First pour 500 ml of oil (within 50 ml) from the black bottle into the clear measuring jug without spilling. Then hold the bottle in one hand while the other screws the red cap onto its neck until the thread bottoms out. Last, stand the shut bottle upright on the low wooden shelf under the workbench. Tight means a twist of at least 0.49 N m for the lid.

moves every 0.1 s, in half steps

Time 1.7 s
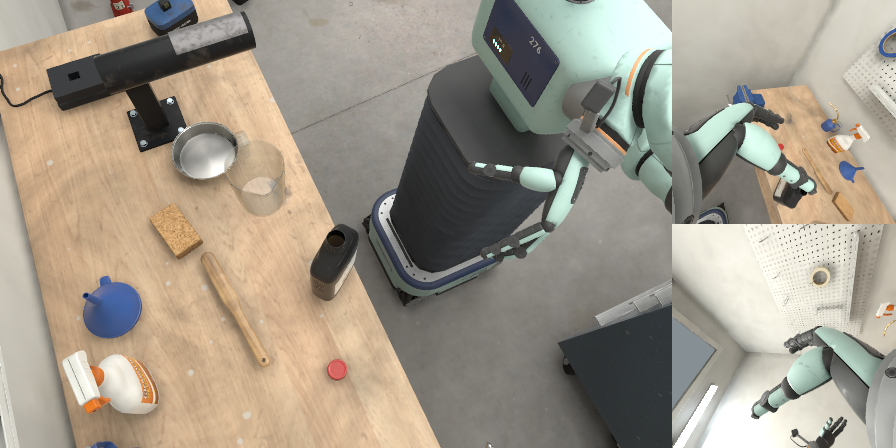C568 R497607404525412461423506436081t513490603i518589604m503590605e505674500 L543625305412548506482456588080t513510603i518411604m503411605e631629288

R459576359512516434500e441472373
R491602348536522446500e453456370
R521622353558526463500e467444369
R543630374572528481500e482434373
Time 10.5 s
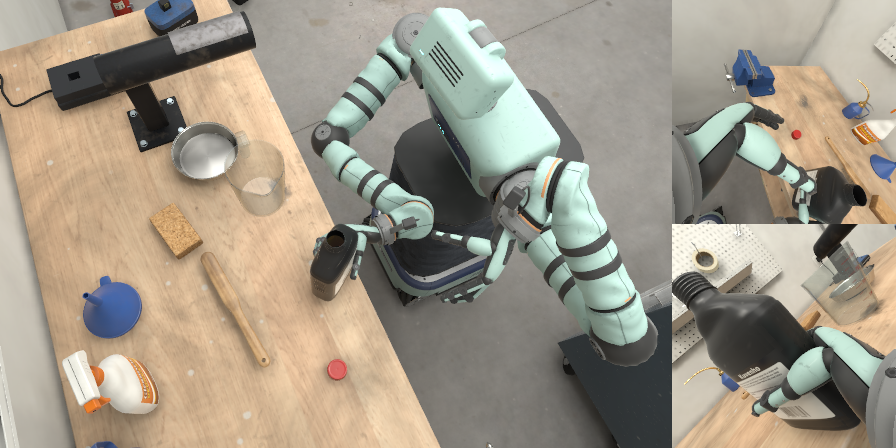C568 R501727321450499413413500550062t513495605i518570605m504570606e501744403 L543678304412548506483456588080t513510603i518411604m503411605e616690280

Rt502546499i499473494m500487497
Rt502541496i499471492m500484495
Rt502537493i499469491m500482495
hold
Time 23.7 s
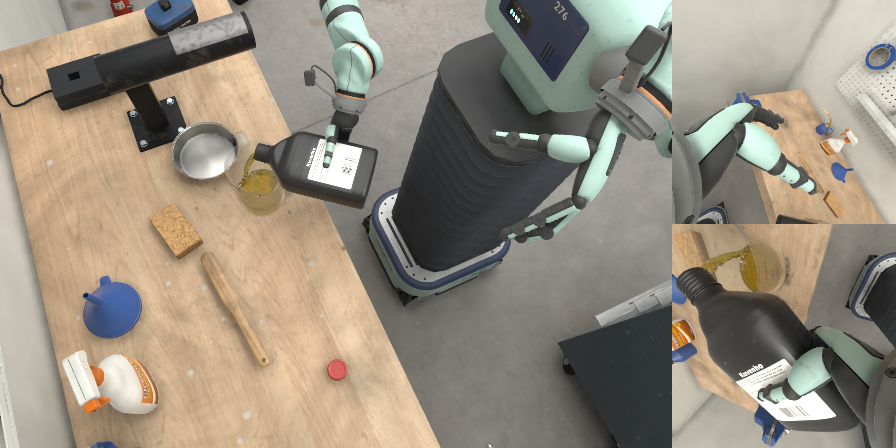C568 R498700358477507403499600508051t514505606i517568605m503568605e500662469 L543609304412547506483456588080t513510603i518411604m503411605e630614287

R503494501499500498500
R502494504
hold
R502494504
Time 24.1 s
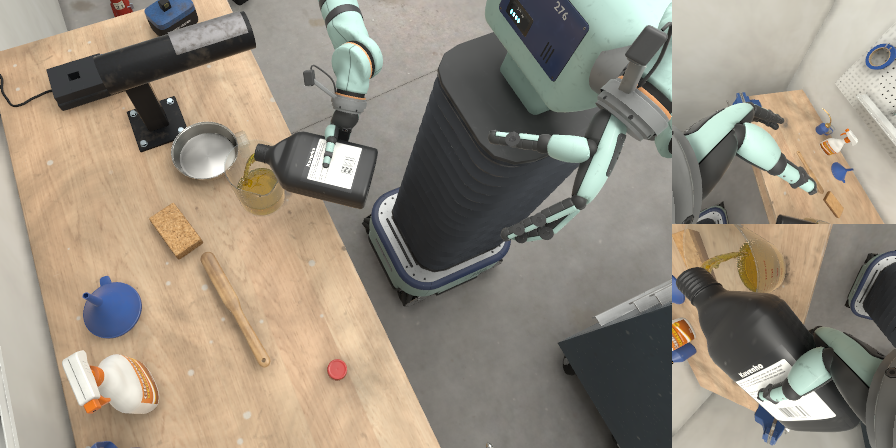C568 R498700358477507403500600507051t514505605i517568605m503568605e500661469 L543609304412547506483456588080t513510603i518411604m503411605e630614287

hold
hold
hold
hold
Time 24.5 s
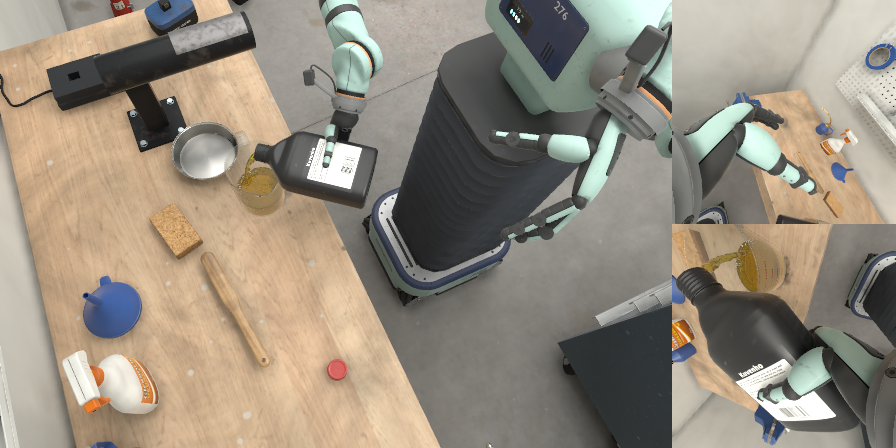C568 R498700358477507403500600507051t514505605i517568605m503568605e500661469 L543609304412547506483456588080t513510603i518411604m503411605e630614287

hold
R501494502
R501492502499500498500
R503492503
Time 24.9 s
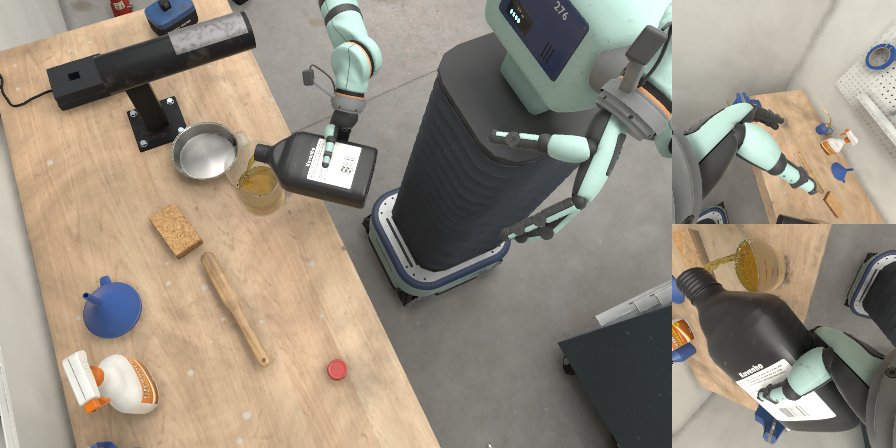C568 R498699358477507403501600507051t514505605i517568605m503568605e500661469 L543609304412547506483456588080t513510603i518411604m503411605e630614287

R503492503499500498500
R502492504498500496500
R502492504
L502496504
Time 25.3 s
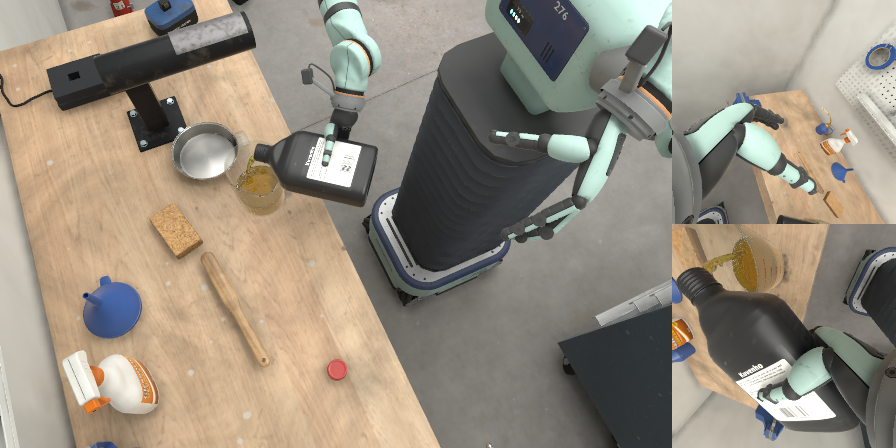C568 R498699358477507403502600506051t514505605i517568605m503568605e500661469 L543609304412547506483456588080t513510603i518411604m503411605e630614287

hold
R501494502
hold
hold
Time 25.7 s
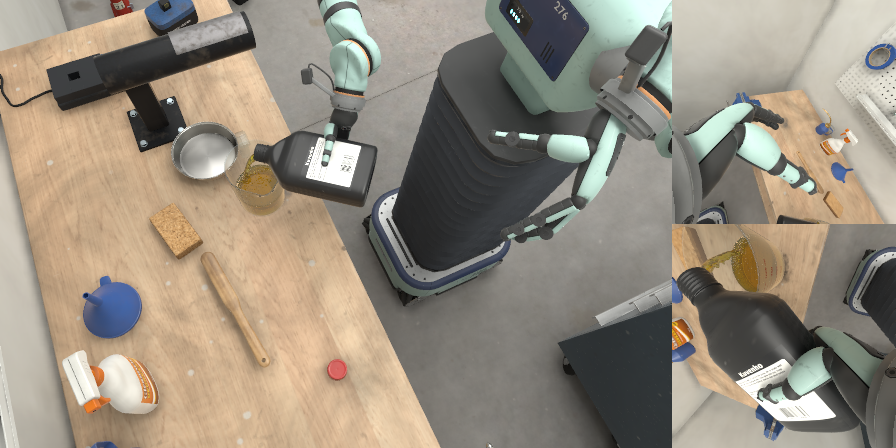C568 R498699358477507403502600506051t514505605i517568605m503568605e500660469 L543608304412547506483456588080t513510603i518411604m503411605e630614287

hold
hold
hold
hold
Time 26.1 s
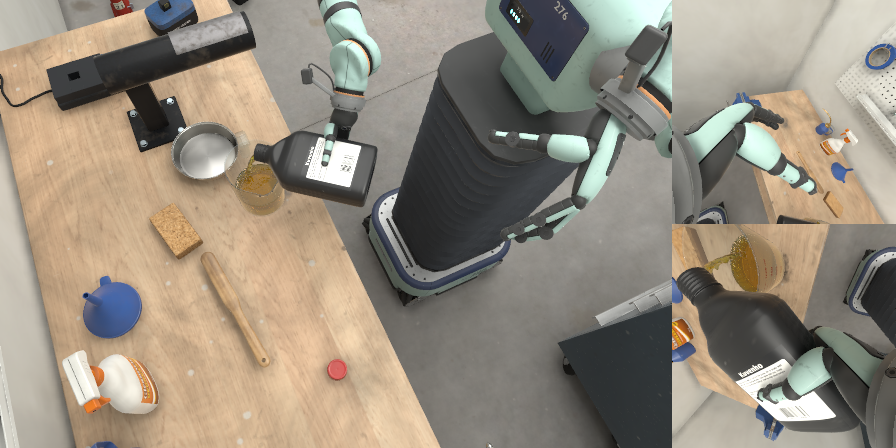C568 R498699358477507403502600506051t514505605i517568605m503568605e500660469 L543608304412547506483456588080t513510603i518411604m503411605e630614287

hold
hold
hold
hold
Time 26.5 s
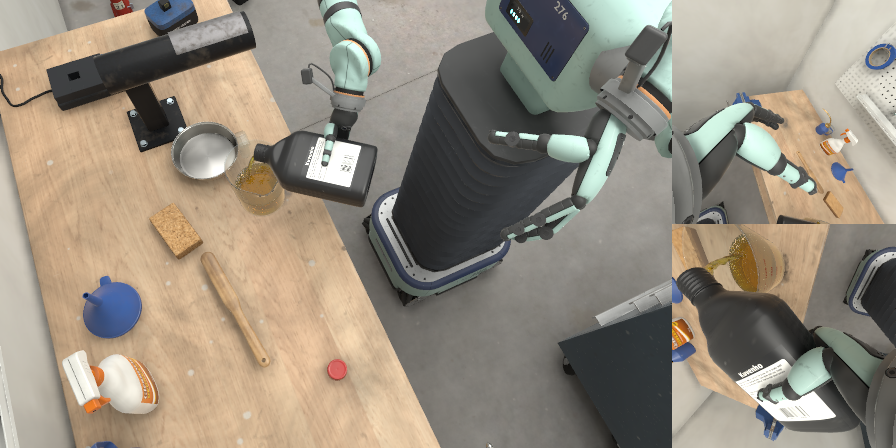C568 R498699358477507403502600506051t514505605i517568605m503568605e500660469 L543608304412547506483456588080t513510603i518411604m503411605e630614287

R503496503
R503502503502500506500
R503510503503500512500
R502516504503500518500
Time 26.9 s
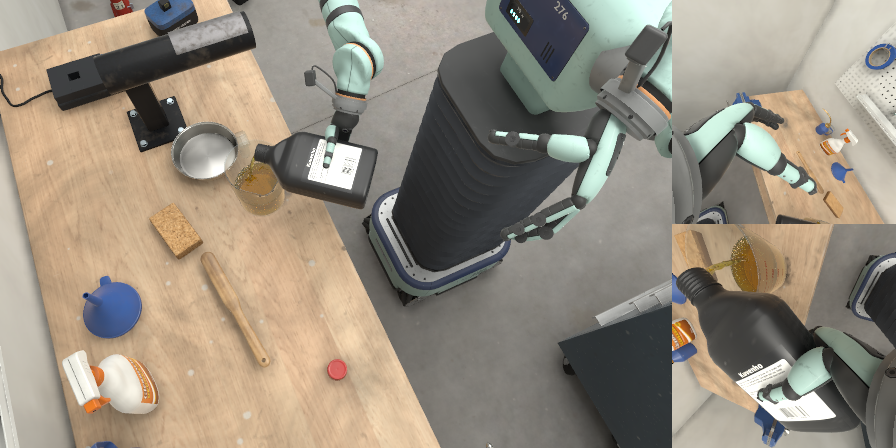C568 R498701358477507403496600508051t514505605i517568605m503568605e500662468 L543608304412547506483456588080t513510603i518411604m503411605e630614287

R502520504505500524500
R501524502506500526500
R499524503507502527500
R498520505507502527500
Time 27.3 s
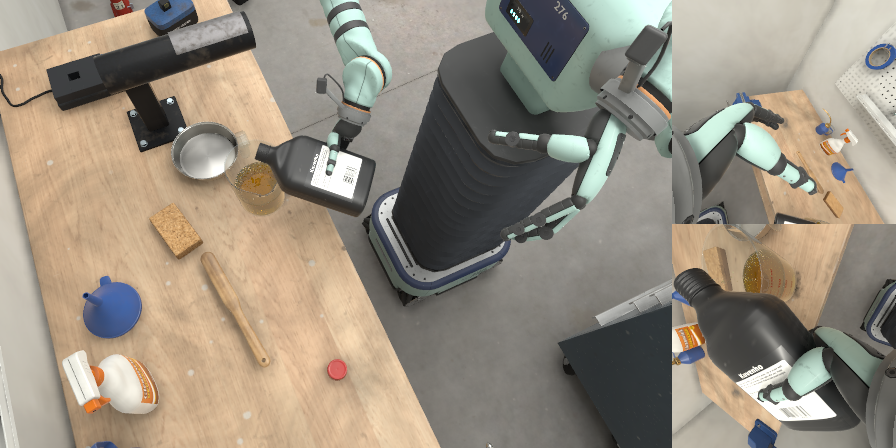C568 R498707358475507403476596513051t513505605i517568605m503568605e502667466 L543608304412547506483456588080t513510603i518411604m503411605e630614287

R495512504506500526500
R495510504506500526500
R493510505506500526500
R492508506505500522500
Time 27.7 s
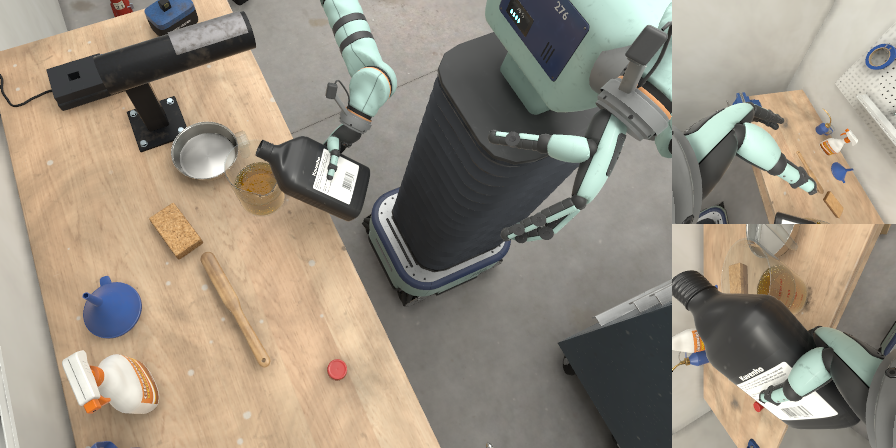C568 R496710358474506404458589517051t511505605i517567605m503568605e503671464 L543608304412547506483456588080t513510603i518411604m503411605e630614287

R493504505505500517500
R500500504
R502498504
hold
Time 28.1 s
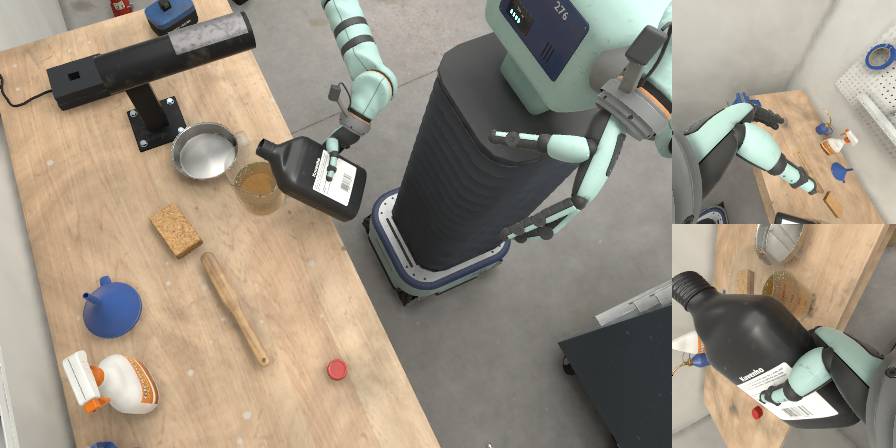C568 R495711359474506404452586519051t511505605i517567605m503568605e503672464 L543608304412547506483456588080t513510603i518411604m503411605e630614287

hold
R507488501500500506500
R514480498502500514500
R521474498504502520500
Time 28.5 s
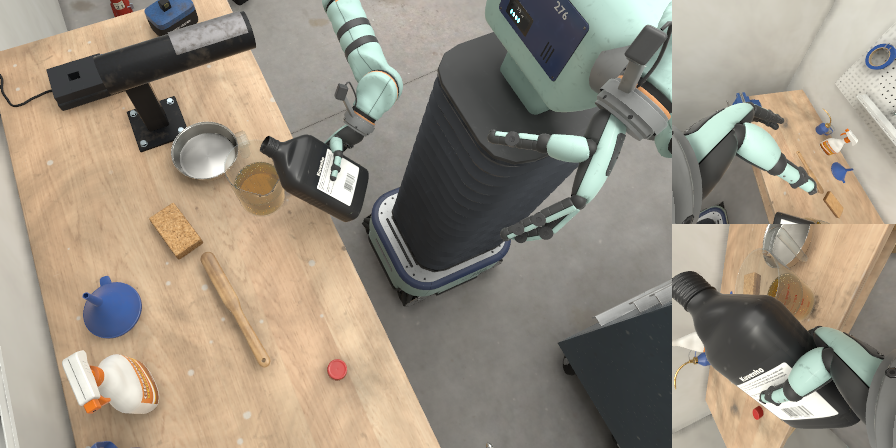C568 R497709358474506404448583519051t511505605i517567605m503568605e504672463 L543608304412547506483456588080t513510603i518411604m503411605e630614287

R524470496506502526500
R528470495506498530500
R527476497507498532500
R526488500507496532500
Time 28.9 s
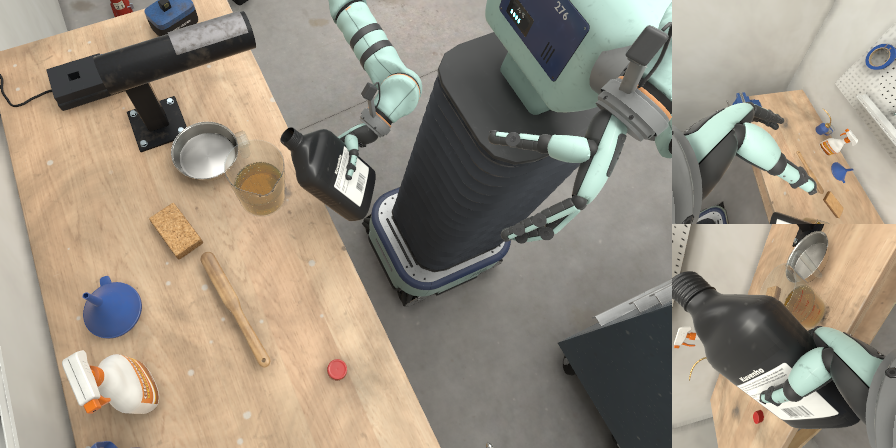C568 R502704357473505404430568523051t510505605i517567605m503568605e505674458 L543608304412547506483456588080t513510603i518411604m503411605e630614287

R523498503505494533500
R523506503505494533500
R522512506505492533500
R522514506504492531500
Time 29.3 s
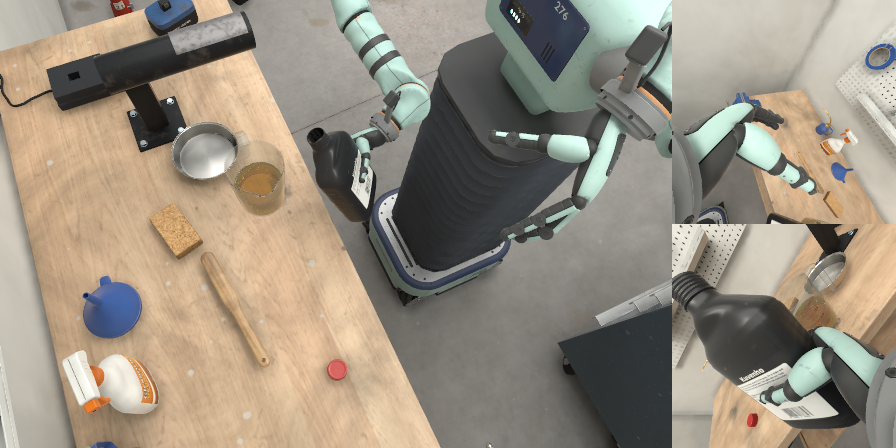C568 R508706357478502402413544521051t510504605i517567605m503568605e506677456 L543608304412547506483456588080t513510603i518411604m503411605e630614287

R522514506502492532500
R522520506502490532500
R524524505504486531500
R525532507503482529500
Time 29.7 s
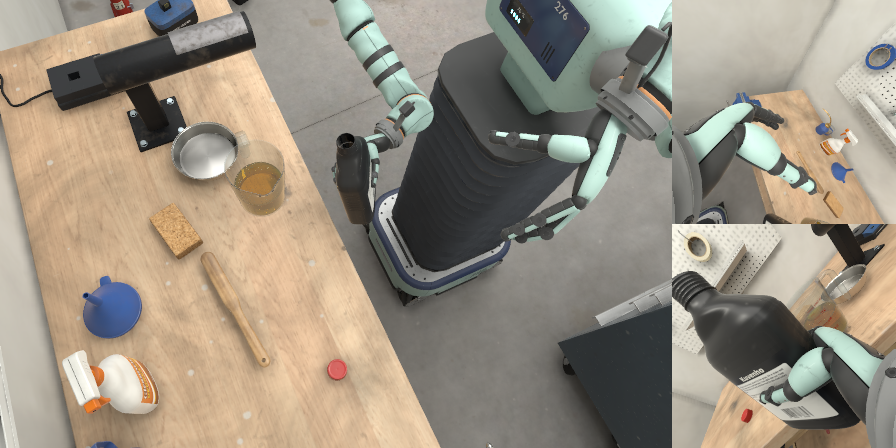C568 R513712358487499401403521513051t511504605i517567605m503568605e508680454 L543608304412547506483456588080t513510603i518411604m503411605e630614287

R526540506502480525500
R529550507501474519500
R529556507502470514500
R526554506500472511500
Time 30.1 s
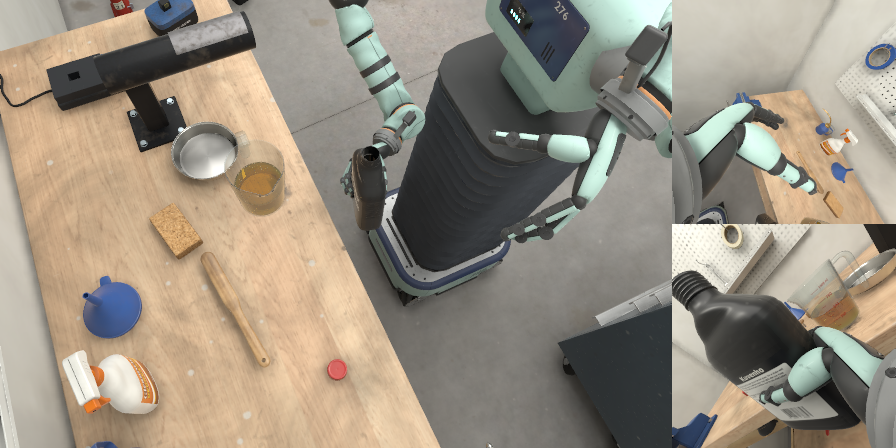C568 R520724359507499400400506493051t511504605i517567605m503568605e509681452 L543608304412547506483456588080t513510603i518411604m503411605e630614287

R524546505501476508500
R518534506502482506500
R511522506501488502500
R506508504501492502500
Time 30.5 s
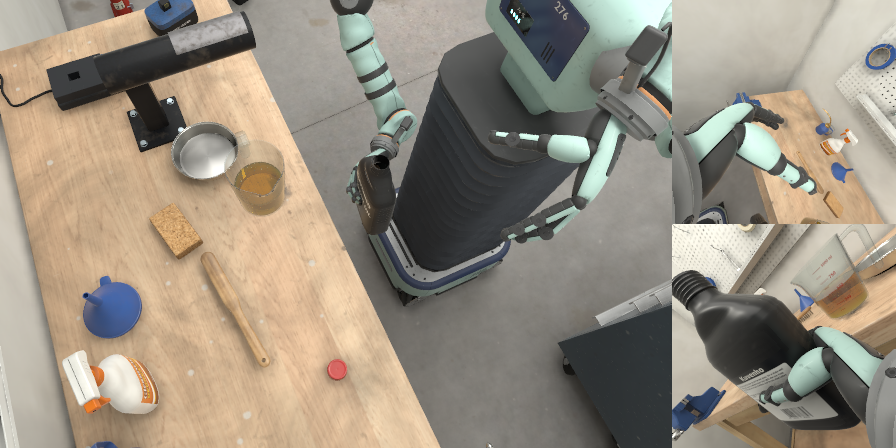C568 R523732360520500402402503480051t511504605i517567605m503568605e511683450 L543608304412547506483456588080t513510603i518411604m503411605e630614287

R503500503
R501496502
hold
hold
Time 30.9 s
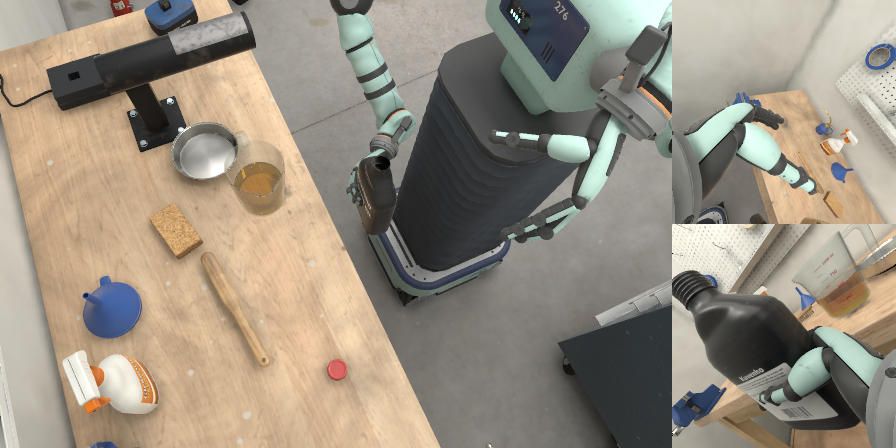C568 R523732360521500402402502479051t511504605i517567605m503568605e511683450 L543608304412547506483456588080t513510603i518411604m503411605e630614287

hold
hold
L499500507504502498500
L493508514507506497500
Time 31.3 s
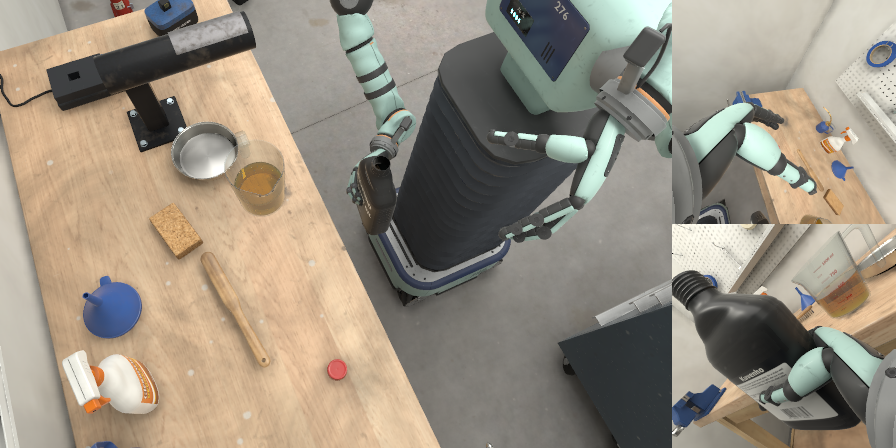C568 R523732360520500402402502480051t511504605i517567605m503568605e511683450 L542609305413548509483454587080t513510603i518411604m503411605e629614287

L484514520514512496500e490506498
L477520527520516496500e490506498
L473526535528518495500e486506497
L471528545537520495500e482512494
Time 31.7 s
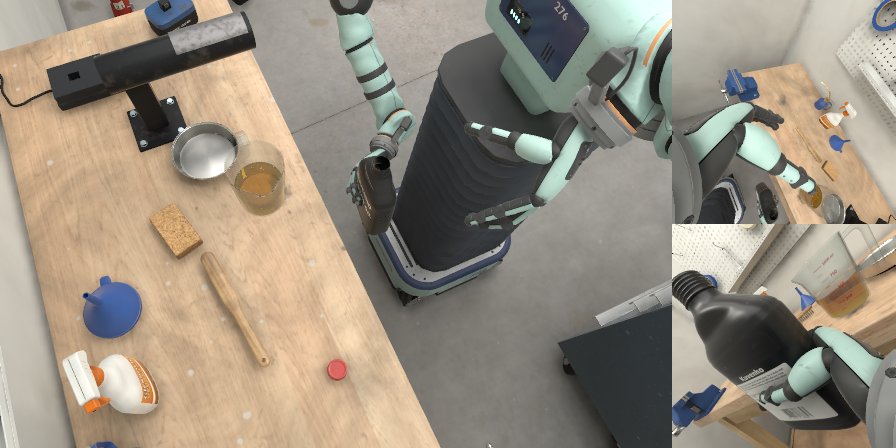C568 R523732360520500402402502480051t511504605i517567605m503568605e511683450 L536615311416547528492439579080t513510603i518411604m503410605e627615287

L468528554546522496500e480516493
L467526561555524497500e477522492
L467518566566522497500e477524492
L466508568576518496500e477526492
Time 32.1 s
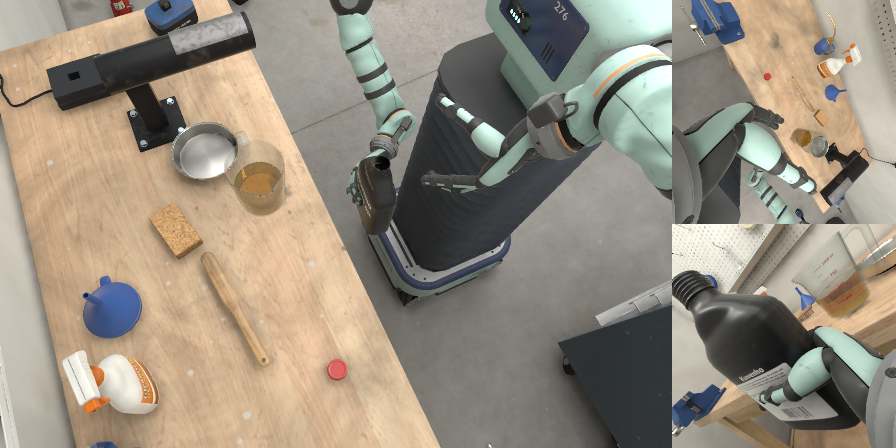C568 R523732360520500402402502480051t511504605i517567605m503568605e511683450 L529620326425529559500410545080t513510603i518411604m503410605e622619285

L465494567588514498500e473534492
L462478555596506497500e475540491
Rt504542490i500471492m501484496 L458464535606498495500e477544492
L450454510615492491500e480546493
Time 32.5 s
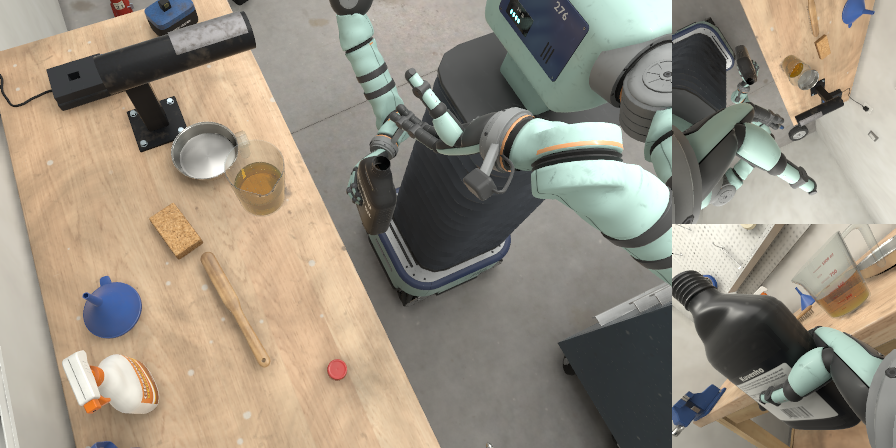C568 R523732360520500402402502480051t510504605i517567605m503568605e511683450 L519613335426481564498405470080t513510603i518411604m503410605e616627283

L443452478620482487500e476550495
L432460441623474479500e480560493
L427480407627468473500e481562497
L425512375629462466500e487562499
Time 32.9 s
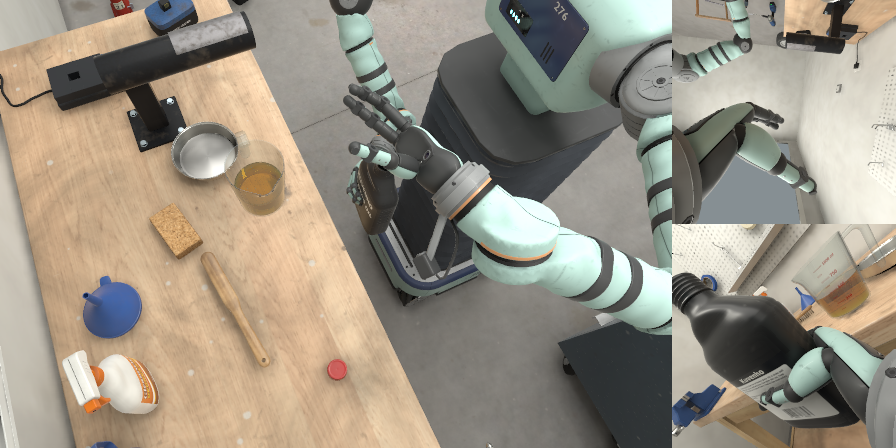C568 R523732360520500402402502480051t509504605i518566605m504568605e511683450 L503607317411457512502470405080t513510603i518411604m503410605e612639282

L424550354628456460500e492564501
L430596341628450453500e491564504
L437650338629448445500
Rt507543491 L451698351628444438500
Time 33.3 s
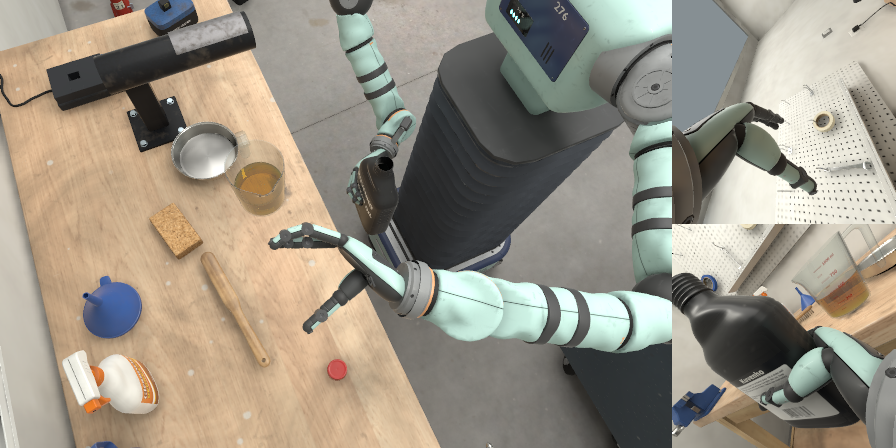C568 R523732360520500402402502480051t509504605i518566605m504568605e511683450 L488635279411511457542553427080t513510603i518411604m503410605e609651283

L473724383619442438500
L495728420605444439500
L512716456590448441500
L525696483579450446500
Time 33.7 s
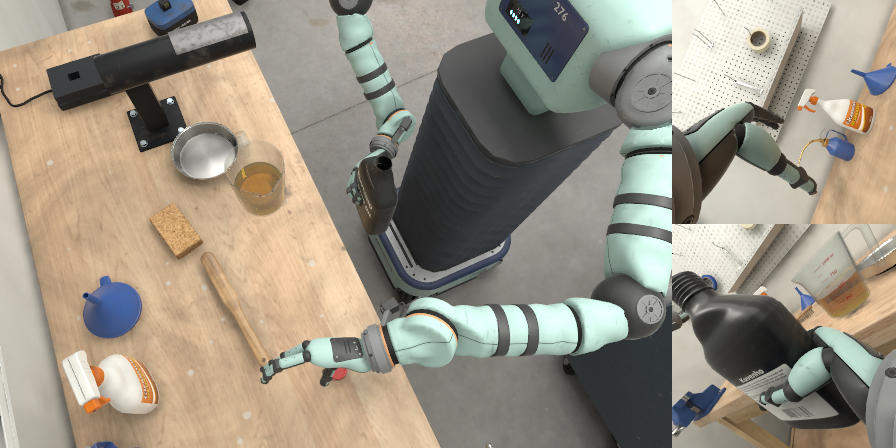C568 R523732359520500402402502480051t510504605i518566605m504567605e511683450 L488687264449578464584554500080t513510603i518411604m503410605e604665287

L536672503565454449500
L541648515553458454500
L541620522541464459500
L540594524531470465500
